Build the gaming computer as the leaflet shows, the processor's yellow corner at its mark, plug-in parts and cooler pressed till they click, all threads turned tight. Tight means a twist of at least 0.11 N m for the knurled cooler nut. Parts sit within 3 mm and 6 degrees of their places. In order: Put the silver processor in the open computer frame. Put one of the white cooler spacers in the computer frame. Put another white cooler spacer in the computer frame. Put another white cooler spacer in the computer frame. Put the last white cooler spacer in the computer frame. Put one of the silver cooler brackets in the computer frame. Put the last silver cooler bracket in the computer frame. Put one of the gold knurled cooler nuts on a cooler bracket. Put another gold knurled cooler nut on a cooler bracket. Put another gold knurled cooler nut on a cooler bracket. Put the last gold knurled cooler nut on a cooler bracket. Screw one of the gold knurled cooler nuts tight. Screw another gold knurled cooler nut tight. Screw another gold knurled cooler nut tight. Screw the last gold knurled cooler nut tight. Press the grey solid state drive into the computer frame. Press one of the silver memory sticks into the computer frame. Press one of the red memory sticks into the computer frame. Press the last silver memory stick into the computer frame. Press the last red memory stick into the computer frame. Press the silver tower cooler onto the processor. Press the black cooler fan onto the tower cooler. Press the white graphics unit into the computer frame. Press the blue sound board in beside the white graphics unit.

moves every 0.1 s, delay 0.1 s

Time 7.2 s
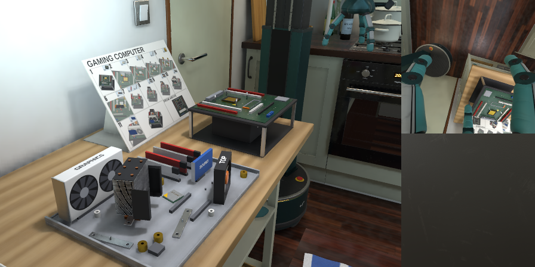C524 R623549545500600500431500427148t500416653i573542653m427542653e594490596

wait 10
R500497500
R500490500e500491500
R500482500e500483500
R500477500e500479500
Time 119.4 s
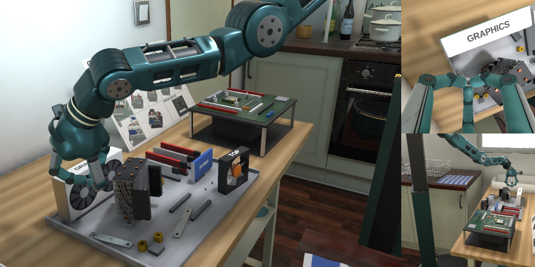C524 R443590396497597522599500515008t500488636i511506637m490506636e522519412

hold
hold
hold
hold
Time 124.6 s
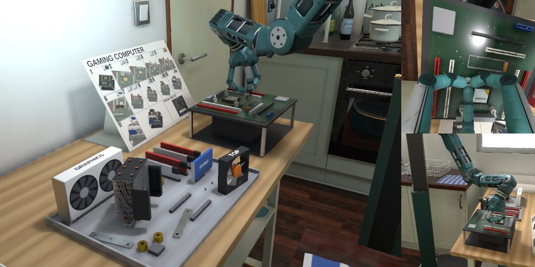C524 R537588532514597482421500439007t500488636i511506636m490506636e554534479

Ri495495496m504496497
R500502500i495495496m504496497
R500508500i495495496m504496497
R500511500i495495496m504496497
R500510500i495495496m504496497
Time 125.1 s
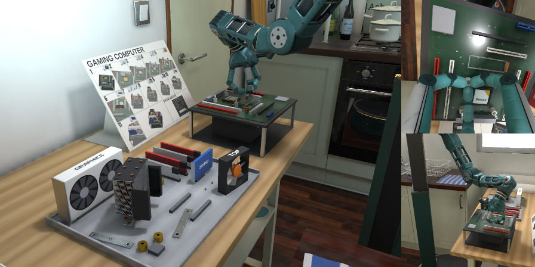C524 R537590532514597482421500439007t500488636i511506636m490506636e554534479

R500507500i495495496m504496497
Ri495495496m504496497
Ri495495496m504496497
Rt500505496i494494495m505495496
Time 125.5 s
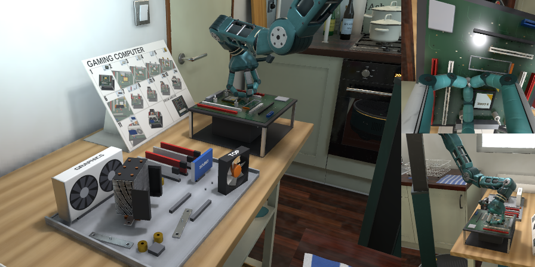C524 R537592532514598482421500439007t500488636i511506636m490506636e554534479

Ri493493494m506495495
Rt500503498i496496497m503497498
Rt500501500i499500500m501500500
Rt500499500i501500500m499500500
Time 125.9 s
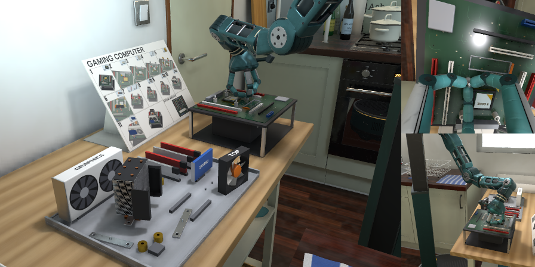C524 R537592532514598482421500439008t500488636i511506636m490506636e554534479

Rt500498500i502501500m498501500
Rt500497500i502501500m497502500
Rt500497500i503502500m497502500
R500500500t500496500i503502500m497502500
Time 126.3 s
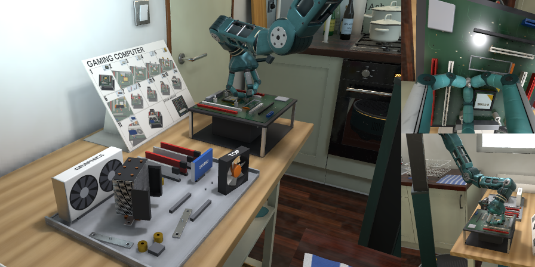C524 R537593532514597482421500439011t500486636i513507636m489507636e554534479

hold
Rm498501500
hold
hold
hold
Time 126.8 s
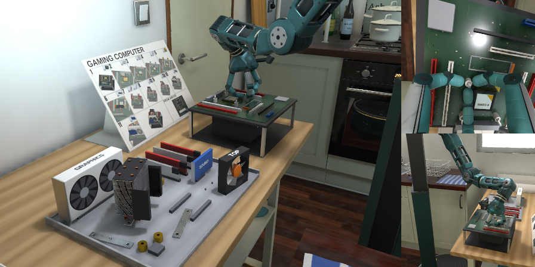C524 R537593532514597482421500439019t500483636i516509636m485509636e554534479

R500494500
R500483500
R500479499
hold
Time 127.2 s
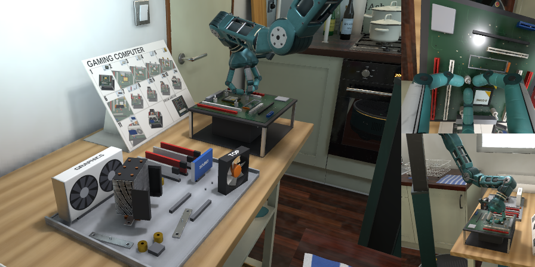C524 R537588532514598482421500439019t500483636i516509636m485509636e554534479

R500497500
hold
hold
R501487502503502504500t500501500i499500500
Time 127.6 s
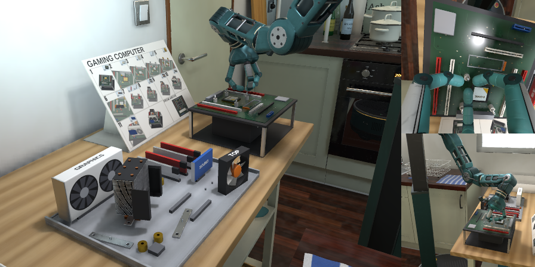C524 R537587532514597482421500439019t500483636i516509636m485509636e554534479

R501475503508503509500t500503499i497498498m503498498
R499471497514505516500t500501500i499500500m501500500
R496475488518507521500t500503499i496498498m504498498
R490487471518511527500t500499501i500500502m500500502
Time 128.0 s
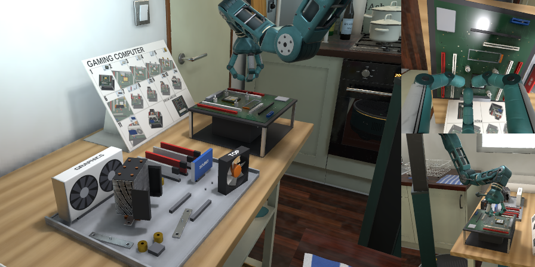C524 R536577532497600496418495443015t500484636i514508635m486508635e559537475

R483501454516515530500
R480509442509517530500
R479511438502518527500i501500500
R480511438496518524500
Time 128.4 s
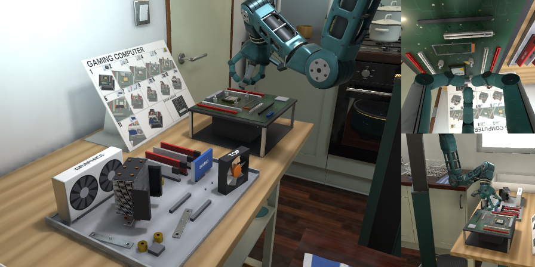C524 R528577514460589521414471459015t500484636i514508637m487508637e573548453

R480511438492517522500
R480510439488517519500
R480509439486517517500
R481508440485517514500
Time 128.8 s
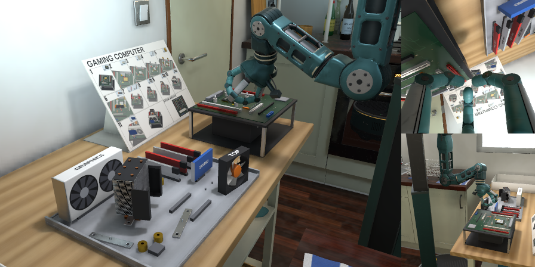C524 R519581489441577525419443486016t500484637i514508636m486508637e587550437

R482507441483516512500
R481506442482515510500
R481505442481515507500
R481505441480516504500
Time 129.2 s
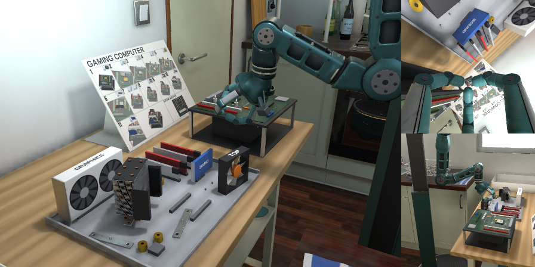C524 R510583464435572523430431518016t500484637i514508636m486508637e596549435

R480505440479516500500
R478507439479516496500
R478510439479517491500
R477514439480518486500
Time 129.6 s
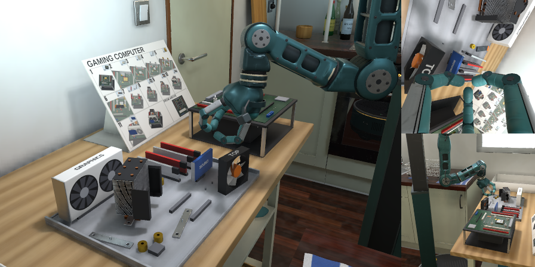C524 R502585440441578518438441553016t500484637i514508636m486508637e590549439

R476517440483517482500
R475521440485516478500
R475523443487514475500
R478527452489511476500
